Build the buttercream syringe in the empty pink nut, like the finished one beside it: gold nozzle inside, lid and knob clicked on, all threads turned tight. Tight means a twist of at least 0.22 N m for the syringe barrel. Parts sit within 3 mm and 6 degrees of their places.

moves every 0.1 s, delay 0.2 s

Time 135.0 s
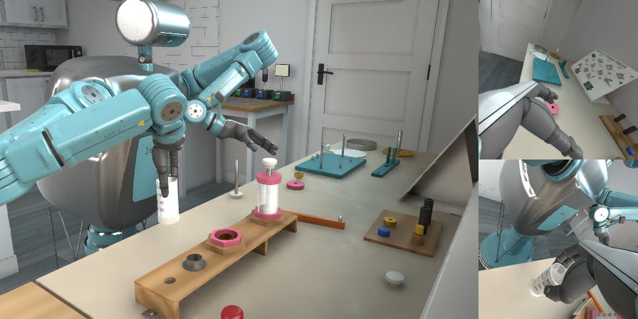C515 R466564443500600500498500600036t516521624i524572625m506572625e411542393 L520563519569543442446479419096t515512623i521394624m504394625e516496557

R537480473e534487502
R538487472500500500500e529481502
R537495472e525482503
R534502475e522484504
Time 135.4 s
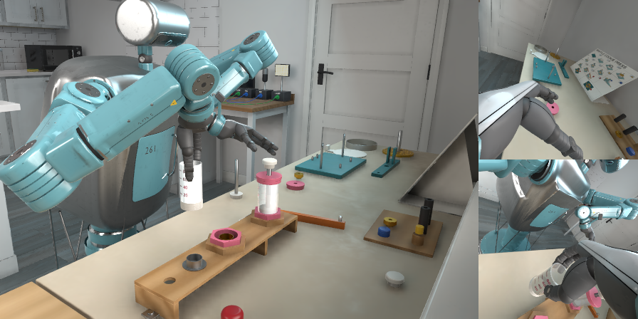C515 R481552433499600501498499600036t516521624i524572625m506572625e428542394 L520563519569543442446479419096t515512623i521394624m504394625e516496557

R526509481e514489503
R517514487e507494501
R509517493e501500500
R504516497
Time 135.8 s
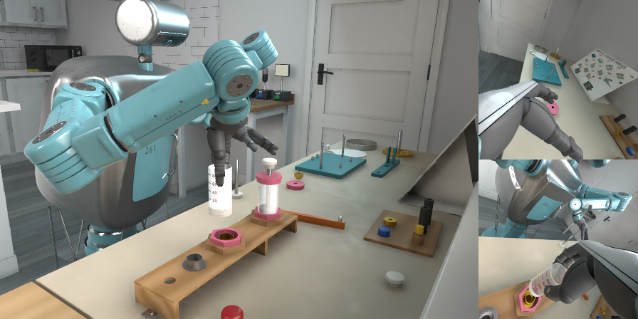C515 R495552423499600501498499600036t516521624i524572625m506572625e437535396 L520563519569543442446479419096t515512623i521394624m504394625e516496557

R500510499
hold
hold
hold
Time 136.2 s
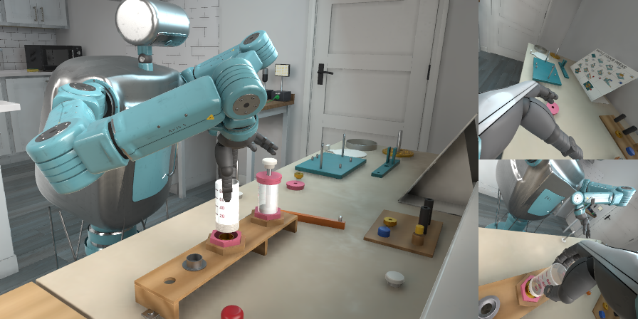C515 R497558421499600501498499600036t516521624i524572625m506572625e437536396 L520563519569543442446479419096t515512623i521394624m504394625e516496557

R500501500
R500503499500500501500
R500505498
R500506499501500501500
R500506499
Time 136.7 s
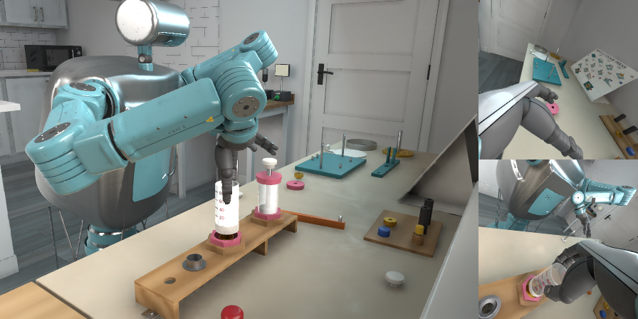C515 R497559421499600501498499600036t516521624i524572625m506572625e437536396 L520563519569543442446479419096t515512623i521394624m504394625e516496557

R500505499
R500505500
R500506500
R500506500
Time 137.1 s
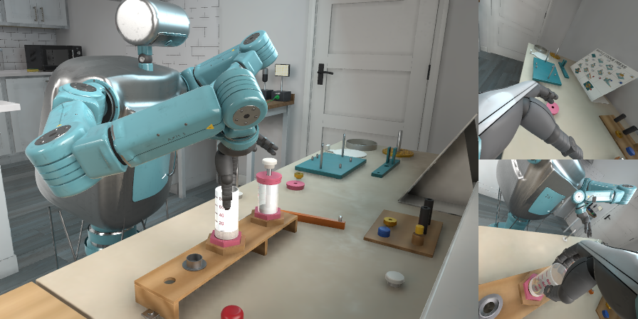C515 R497562420498600502498498600036t516521624i524572625m506572625e437537396 L520563519569543442446479419096t515512623i521394624m504394625e516496557

R500505500
R500504500
hold
R500500500
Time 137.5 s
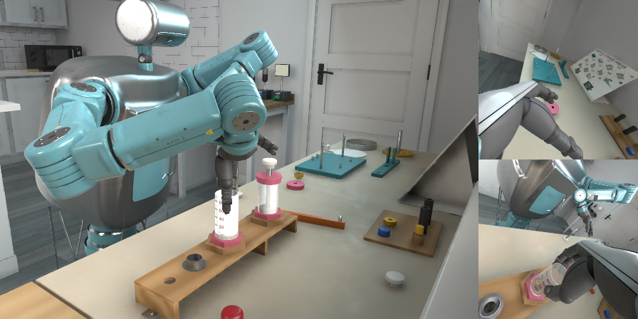C515 R497563421498600502498498600036t516521624i524572625m506572625e436538396 L520563519569543442446479419096t515512623i521394624m504394625e516496557

hold
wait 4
R500500500500513500500
R500500500500528500500t502520496i498489498
R499501499500542500500
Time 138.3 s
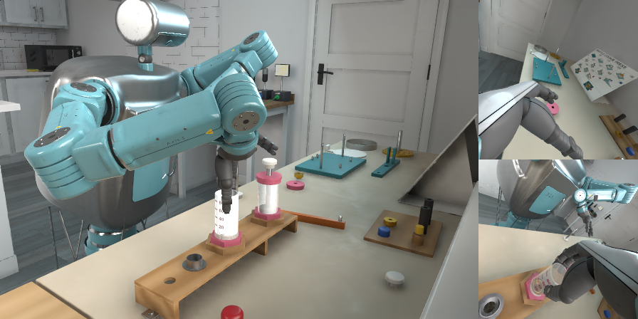C515 R497563421498600502498498600036t516521624i524572625m506572625e436538396 L520563519569543442446479419096t515512623i521394624m504394625e516496557

R500501499500550500500
R500501499500554500500
R500501499500555500500
R499501499501554499500
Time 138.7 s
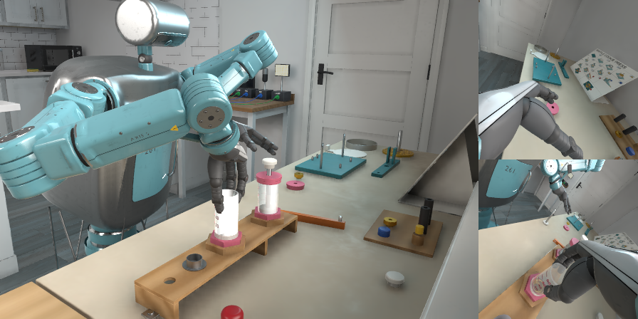C515 R497563421499600502551499586036t516521624i524572626m506572625e421537393 L520563519569543442446479419096t515512623i521394624m504394625e516496557

R499501500501552499500
R500501500501552500500
R500501500500552500500
R500501500500553500500e525504499
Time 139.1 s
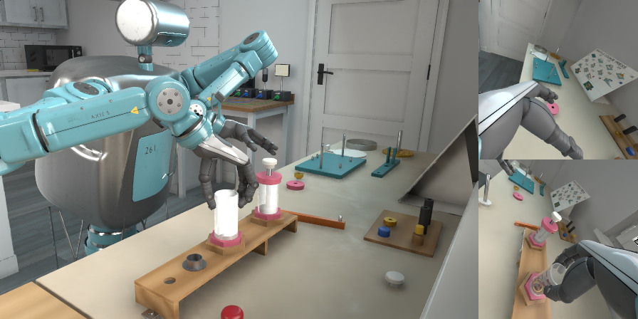C515 R497563420501600502597499524036t516521624i524572626m506572625e406532392 L520563519569543442446479419096t515512623i521394624m504394625e516496557

R500501500500554500500t502517496i498490498m500492498
R501501500500549499500t501507499i499496499m500497499
R501501500500539500500t500499500i500501500m500501500
R500501499500524500500t500499500
